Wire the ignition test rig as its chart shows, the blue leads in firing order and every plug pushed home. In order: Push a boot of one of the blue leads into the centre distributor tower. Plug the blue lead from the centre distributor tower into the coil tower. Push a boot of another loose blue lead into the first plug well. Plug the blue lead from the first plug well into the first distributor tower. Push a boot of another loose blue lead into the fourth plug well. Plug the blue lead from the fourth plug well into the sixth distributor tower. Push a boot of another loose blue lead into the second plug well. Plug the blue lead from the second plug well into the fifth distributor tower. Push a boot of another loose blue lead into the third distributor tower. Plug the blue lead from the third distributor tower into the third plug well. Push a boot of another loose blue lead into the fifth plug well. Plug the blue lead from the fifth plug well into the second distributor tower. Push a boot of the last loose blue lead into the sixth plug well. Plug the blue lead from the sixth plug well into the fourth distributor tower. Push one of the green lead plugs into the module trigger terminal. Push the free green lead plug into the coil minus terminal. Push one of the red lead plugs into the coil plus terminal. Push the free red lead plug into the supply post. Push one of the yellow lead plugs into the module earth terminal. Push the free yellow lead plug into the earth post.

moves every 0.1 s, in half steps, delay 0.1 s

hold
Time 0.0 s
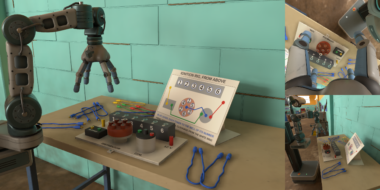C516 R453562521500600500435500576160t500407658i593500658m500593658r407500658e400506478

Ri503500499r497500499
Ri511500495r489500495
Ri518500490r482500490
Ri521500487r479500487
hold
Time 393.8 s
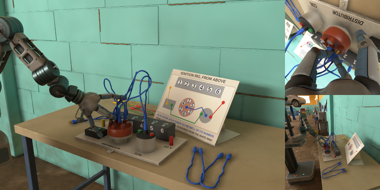C516 R464602537574560530461502592009t500486656i597500656m500514656r404500656e372507515

R500498500
R498498498
hold
R498502498
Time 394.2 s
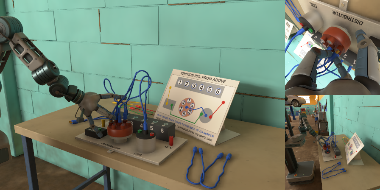C516 R463602537574560530461502592009t500486656i597500656m500514656r404500657e371507515

R500504500
R500504500
hold
hold
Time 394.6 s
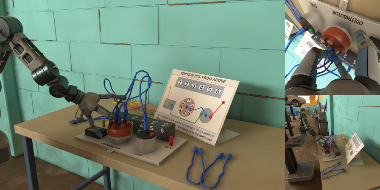C516 R463602537575560530461502592009t500486656i597500656m500514656r404500657e372507515

hold
R496502500495500508500
R494498499492502515500
R492498497490502519500
R490498497492500519500
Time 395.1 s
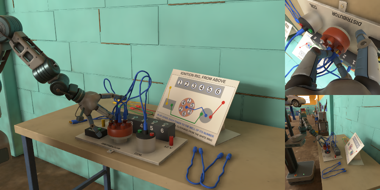C516 R463602537571565527462503592009t500486656i597500656m500514656r404500657e370505517

R488500495492500519500
R488500495492500517500
R490502495495502512500
hold
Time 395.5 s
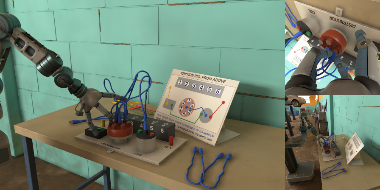C516 R461602537563574523461504592009t500486656i597500656m500514656r404500656e368504518

hold
hold
hold
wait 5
R496508498t500518489m500471480
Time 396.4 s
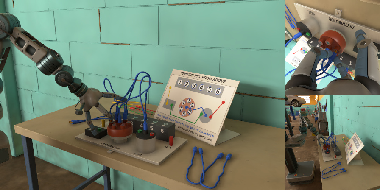C516 R461602537563575523462504592009t500486656i597500656m500514656r404500656e368504519

R496514498t500519488m500469478
R496520498500500504500t500520488
R496522498
R496522498
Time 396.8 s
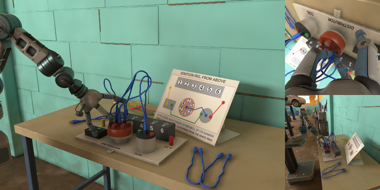C516 R461603537562575523461504592009t500487655i597500656m500514656r403500656e370505518

R496524496
hold
R496516498
hold
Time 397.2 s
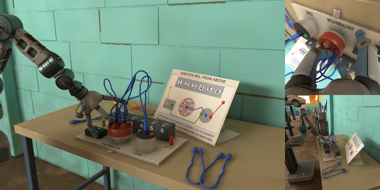C516 R461605537563574523461504592009t500487655i597500656m500514656r403500656e371505518

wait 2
R496506496
R496500496t500519488i501500500r499500500
R496498496t500513492i507500497m500477485r492500496
Rt500501499i518500490m500494496r485500492
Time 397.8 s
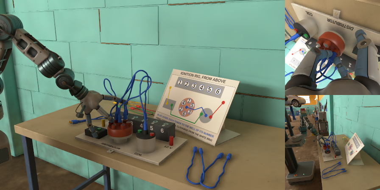C516 R461604537562575523461503592009t500486655i598500656m500514656r403500656e370505518

Rt500493502i520500487m500506501r474500483
Rt500492502i518500487m500508501r476500483
R500498498500500500500t500492502i511500491m500508502r480500483
Rt500496501i508500493m500505501r486500487
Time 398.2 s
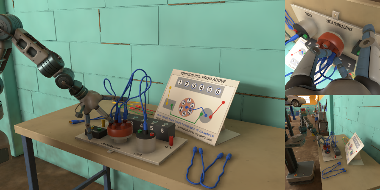C516 R460605536561576523461503592018t500481657i616500645m500518657r384500645e370505518

Rt500499500m500501500r490500489
R500496498r493500492
R490488495
R479478490r496500496
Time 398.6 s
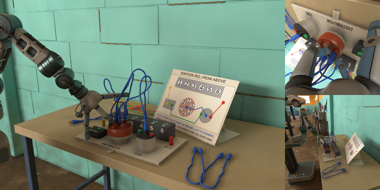C516 R461604536562575523461504592026t500477658i624500638m500522657r374500636e369504518

R465466484
R454456479r496500496
R442450476500500502500r499500499
R435448471497500506500r500500501
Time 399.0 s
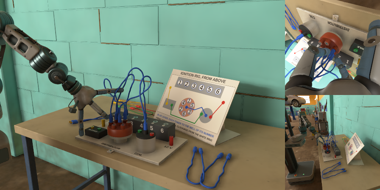C516 R453596533562575523461504592026t500478658i624500638m500522657r371500633e356499517

R433448469497500514500r501500501
R434450473494500519500r502500502
R450462479494500517500r504500504
R467474487495500514500
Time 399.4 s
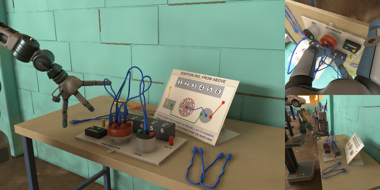C516 R438585527555581520461503592026t500478658i624500638m500522657r373500635e340497518

R485488492
hold
hold
R500500500
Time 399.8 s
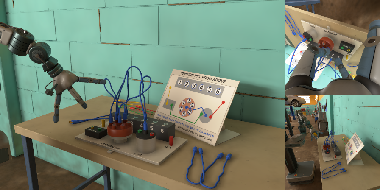C516 R435583525551584519461503592026t500478658i624500638m500522657r375500637e338497518

hold
hold
R491502513500500504500
R479504528499502508500
R462508552496504516500
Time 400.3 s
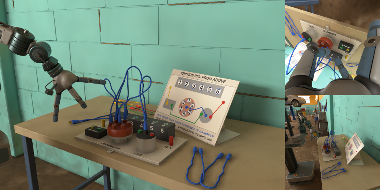C516 R433584528549585518461502592026t500478658i624500638m500522657r375500638e337497519

R448510575494504521500
R436512594491506527500
R427516605491506529500
R428518609491506529500
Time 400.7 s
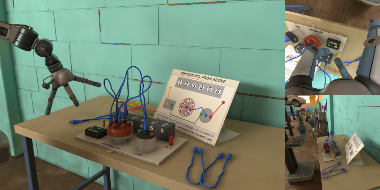C516 R420586547533594512465500594026t500478658i624500638m500522657r375500638e335497519

R432522610491506529500
R444528611491506527500
R458536608494506523500e548524559
R475544604496504520500
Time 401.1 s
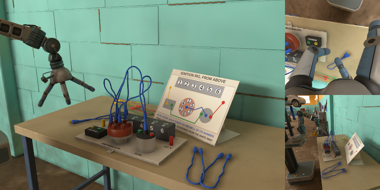C516 R407592570514599504470501595026t500478658i624500638m500522657r375500638e344500529

R488550599496504516500
R504554595497504512500
R513556590499504510500
R516554582501502508500
